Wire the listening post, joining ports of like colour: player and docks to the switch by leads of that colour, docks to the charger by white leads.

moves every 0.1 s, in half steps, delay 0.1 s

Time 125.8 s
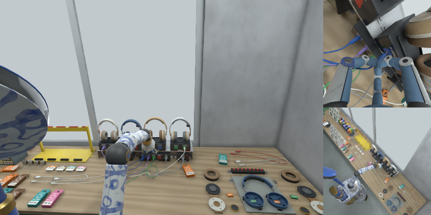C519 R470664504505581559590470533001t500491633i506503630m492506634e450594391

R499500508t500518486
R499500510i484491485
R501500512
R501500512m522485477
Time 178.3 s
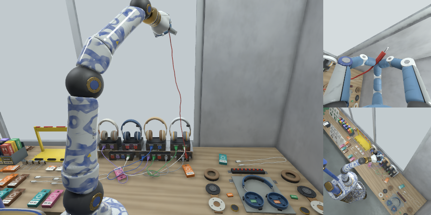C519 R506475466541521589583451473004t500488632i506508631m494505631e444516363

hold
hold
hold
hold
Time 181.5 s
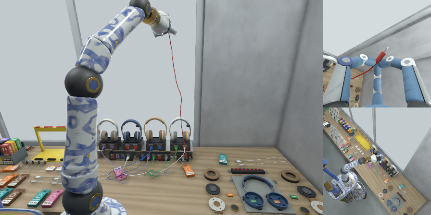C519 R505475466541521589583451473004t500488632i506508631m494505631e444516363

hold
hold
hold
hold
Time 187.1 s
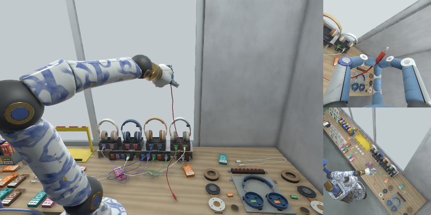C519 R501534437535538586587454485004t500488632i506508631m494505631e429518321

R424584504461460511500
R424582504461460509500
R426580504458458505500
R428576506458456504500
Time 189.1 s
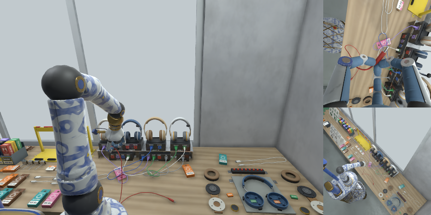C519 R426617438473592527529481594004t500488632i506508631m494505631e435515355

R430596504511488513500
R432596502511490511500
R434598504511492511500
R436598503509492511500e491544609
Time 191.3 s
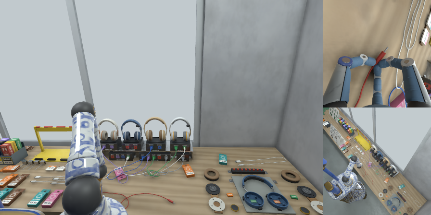C519 R383688443452581534517471594004t500488633i506508631m494505631e411557417

hold
Rt500505497i498496497m502498498
Rt500500499i502498499m497500500
Rt500496500i507501501m492503502
Rt500494500i509502501m491504502
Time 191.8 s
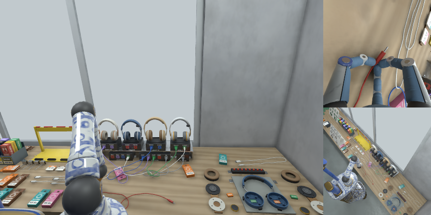C519 R383688443452581534517471594006t500487633i507509631m493505630e411557417

Rt500494500i509501501m491505502
Ri505500501m496502501
hold
Rm499500500
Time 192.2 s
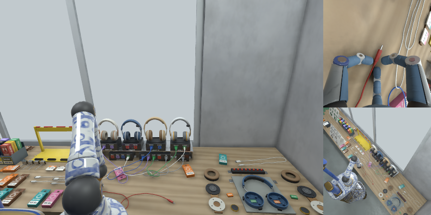C519 R383688443452581534517471594021t500481632i516509632m484509632e411557416

R504490498t500499501i499500500
R509472493
R517454489496500494500
R527446482489500485500t500501500
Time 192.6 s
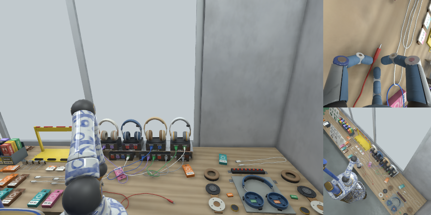C519 R384684442452581534517471594022t500480633i516509633m484509632e412554415

R530450479486500481500
R527464482489500483500
R519478488
R508490495498500496500
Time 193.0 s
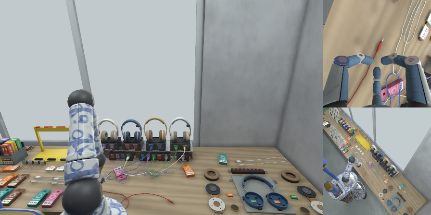C519 R390675438462589527514477596021t500481633i516509633m484509632e417541406

R502498498
hold
hold
hold
hold
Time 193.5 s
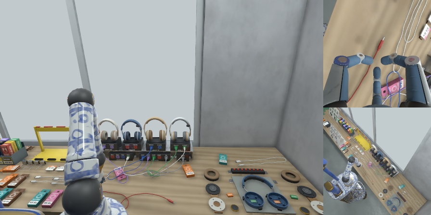C519 R390675438463589527514477596021t500481633i516509633m484509632e417540405

R498500498
hold
hold
hold
R491514507498480500500e524516522
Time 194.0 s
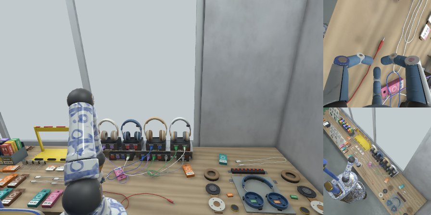C519 R390675437463589527514477596021t500481633i516509633m484509632e417540405

R479530514498460500500e544534543
R473538518498444500500
R473536518498442500500e550552548
R475538518500452500500
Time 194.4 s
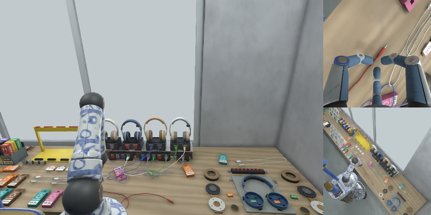C519 R385681440457589514485478596021t500481633i516509633m484509632e424546412

R477542514500466500500
R485540507500482500500
R492530503
R498516500
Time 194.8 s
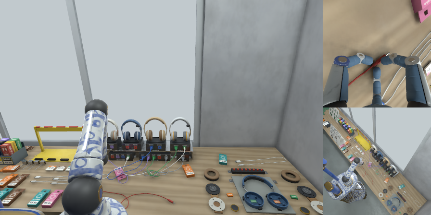C519 R381689442455589505465478591020t500482631i516509632m485509631e425557419

hold
Ri500500501m499499502
Rt500500501i497499499m501498500
Rt500503499i493496497m505496498
Rt500506497i490494494m508494495
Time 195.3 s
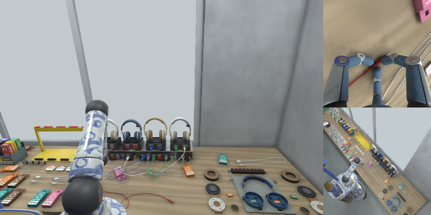C519 R381689442455589505465478591018t500483631i516509631m486509631e425557420

R500508502t500505498
R500500502t500504499i494497498m505496497
R498490500i496498501
R498482500t500503500i499500503m504497499
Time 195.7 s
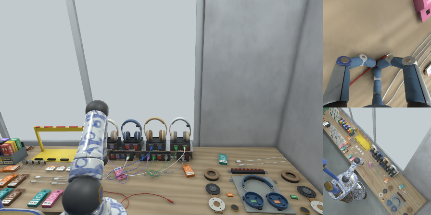C519 R381689442456589505465478591005t500488629i508504626m491506629e425557420

R500476500i502501504m501498500
R502474500i500500502m501498500
R500470500t500504499i499500501m502497499
R500468500t500502500i500501501m500498500
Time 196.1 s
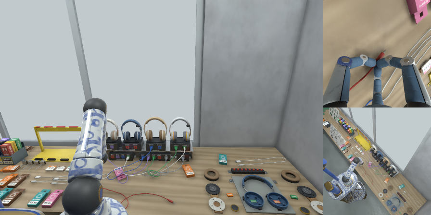C519 R381685442455589505466478591004t500489630i507504629m492506630e424553417

R500468502t500501501i500500501m501498500
R500478500m502498499
Rt500501500
Rt500502499i499500500
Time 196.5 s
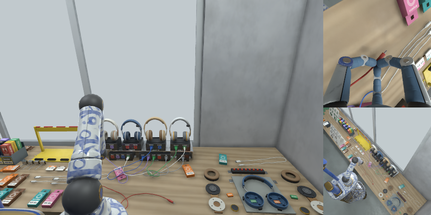C519 R381679442455589505466478591003t500490631i507504630m491506631e423548413

hold
R500496502m502498499
R504476504500504502500
R511452507500512502500
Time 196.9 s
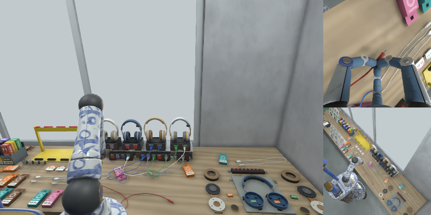C519 R381679442455589505466478591003t500490631i506504630m491506631e422548413

R528430524502530504500
R542422543502548506500
R555432560503562510500t500501500i500500501
R560446569505568510500
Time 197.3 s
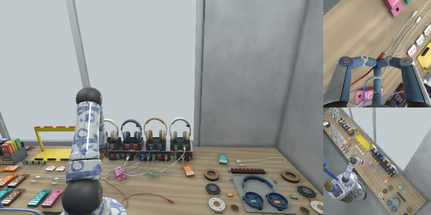C519 R386666447455588515485476596003t500490631i506504630m491506631e426538405

R562464573507570509500t500502499i500499500e518482480
R560476571509572507500t500503499i499499499m503498498
R560488571508574505500i498499499m504497498
R560494571510574505500t500504498i497498498m505497497
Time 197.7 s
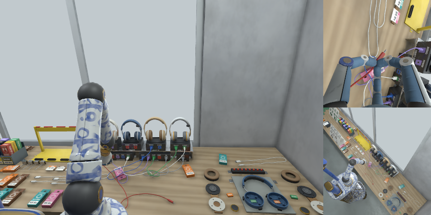C519 R399658463462584539534474590002t500490632i507504630m491506632e430534401

R562502575512574503500i496498498m505496496
R565506579514572501500t500505497m506496496e401534512
R565514587514570499500e387554519
R560518591512564497500e388572523
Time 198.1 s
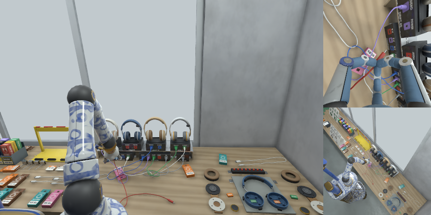C519 R413658478485580558576471559001t500490632i505503630m492506632e417538403

R546520589510550497500e410576528
R531520580508534495500e440570527
R517514563506518496500e470552525
R508510546e488536519
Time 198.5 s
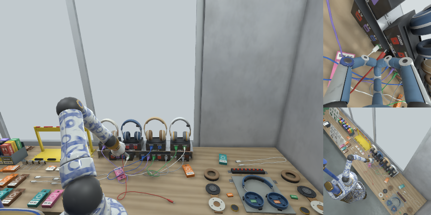C519 R424662496508577563591469526001t500491632i505503630m492506632e402551409

R502506524
Rt500503498i498499499m504496497
hold
hold
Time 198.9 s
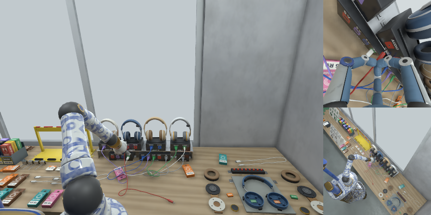C519 R425664502511576564592468523001t500491632i506503630m492506632e401555411

R499498514504498500500
R498496524506498499500e488516505
R500498520e488516505
R503504510e490514503
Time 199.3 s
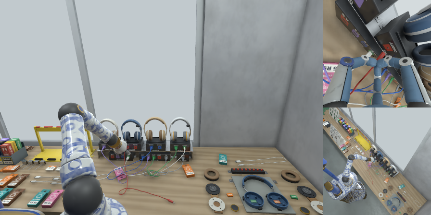C519 R425663505510575566591467523001t500491632i505503630m492506632e400557412

R504506506
R504506506
R502502504
R498498504
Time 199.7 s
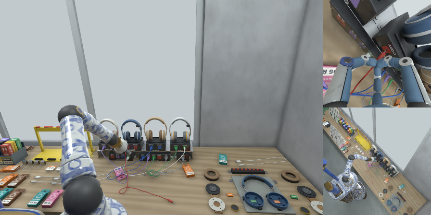C519 R426664506510574566591467523001t500491633i505503630m492506632e399559413

R498498504
hold
Rt500504497m505496496
Rt500505497i497498498m506496496
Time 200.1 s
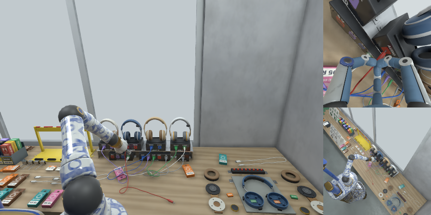C519 R425664507510574566591467523001t500490633i505503630m492506632e399559413

R500498502t500507496i495497497m508494494
R500498504t500511492i489493491m514491488
R501498506t500516487i483490484m520488481
R501500508m520487480
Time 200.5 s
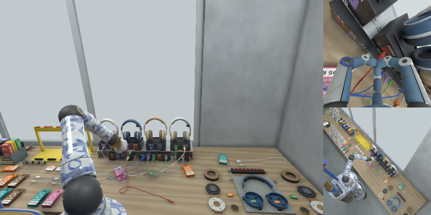C519 R425664507510574566591467523001t500491633i505503630m492506632e400559413

R501500510
R501500512m521487480
R501500514
R501502514
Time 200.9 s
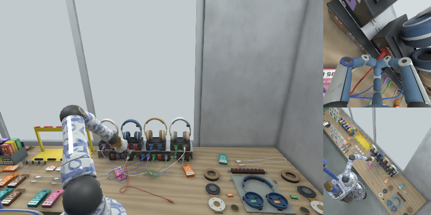C519 R425664508510574566591467523001t500491633i504503630m492506632e401559414

R501502516
R503500516t500517487
R501500516
hold
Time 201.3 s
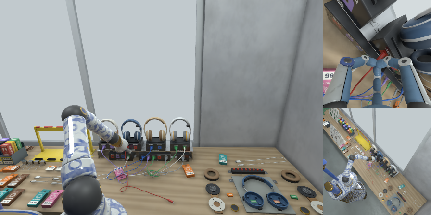C519 R425664509510574566591467523000t500491633i504503629m491505632e402560414

hold
R501500510
R501498506
R500498500
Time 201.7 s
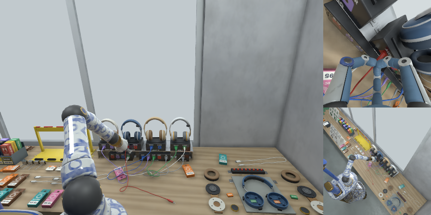C519 R425664510510574566591467523000t500491633i504503629m491505632e402560414

R500498496
hold
Rt500516487i485491486m520488481
Rt500513490i488493490m516490486
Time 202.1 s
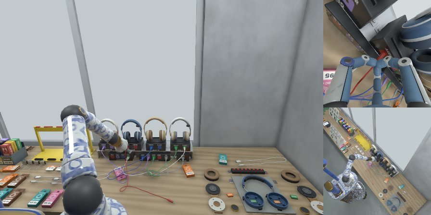C519 R425664509510574566591467523000t500491633i504503630m492505633e401560414

hold
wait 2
R501492486t500511491i490494491m514491487
R502482472t500503495i498498497m506496493
R502468452494498501500t500494499i508504501m496501498
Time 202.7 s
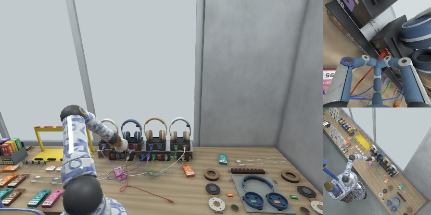C519 R425663509510574566591467523000t500491633i504503631m492506633e401559413

R507456439486498503500t500489501i511506502m491506502
R515458435478498504500
R519460436474498504500
R519456438472496504500
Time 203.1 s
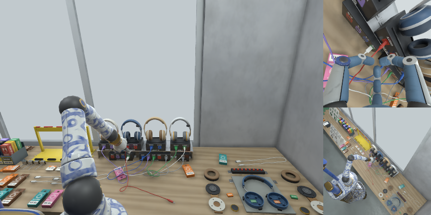C519 R427656497508579560592470527016t500483632i514508632m487508632e409546407

R525452440470496504500
R531450441466494505500m499500500
R535452439462494505500
R549456434458498507500
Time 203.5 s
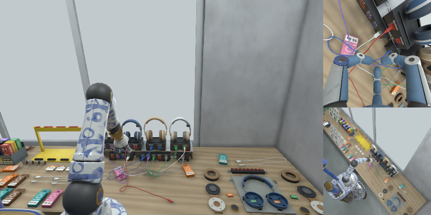C519 R432647484506590544591477535020t500481633i516509633m485509633e441534401

R562462429458504507500
R565472434472526506500e551488464
R560484447492552503500
R554494455504566498500
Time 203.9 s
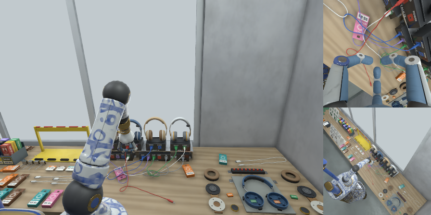C519 R445639468505598520595490529021t500481633i516509633m484509633e457530391

R553500459508568495500
R553504461508570495500
R555508463507570493500
R555514463505568492500
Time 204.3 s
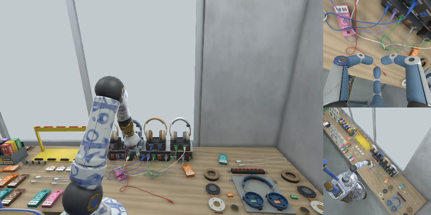C519 R455640461515597521598488486021t500481633i516509633m484509633e452527387

R553518463505568490500
R553524461503570490500
R551528462503570490500
R551532462503568488500
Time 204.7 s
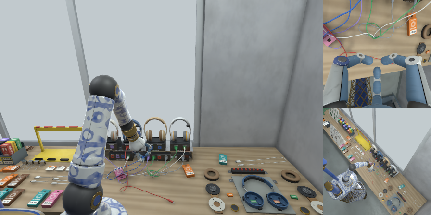C519 R466643453529595513579484440021t500481633i516509633m484509633e448527388

R551538458501568488500
R550546456499568488500
R550554452499568488500
R550562448497568488500e501544556
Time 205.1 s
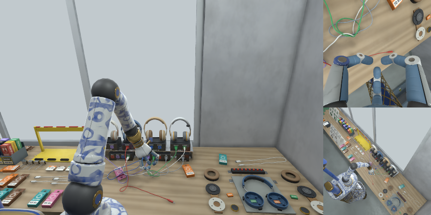C519 R477651444538592497540481410021t500481633i516509633m484509633e447531396

R548568446497564490500
R542570450497548492500
R536568455498530494500
R527556466500514496500
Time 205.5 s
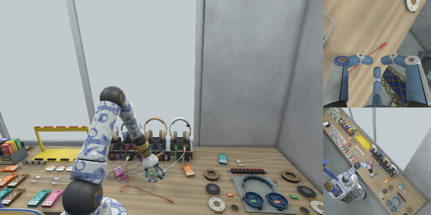C519 R487666432538590478496478403021t500481633i516509633m484509633e449541407

R520544478
R511524489
hold
hold
